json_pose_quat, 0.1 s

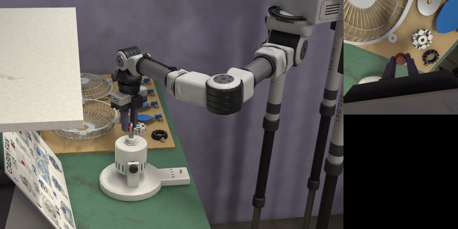R 660 -200 69, 0 0 -100, -95 -30 0, 27. Base. Camera 1358 1205 930, -46 -76 -46, -87 50 4
{"arm": {"position": [0.660, -0.200, 0.069], "rotation": [0.002, 0.806, -0.592, 0.000], "gripper": 0.027}, "base": [0.000, 0.000, 0.000]}

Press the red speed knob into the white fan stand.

{"arm": {"position": [0.652, -0.152, 0.075], "rotation": [0.003, 0.806, -0.592, -0.002], "gripper": 0.015}}
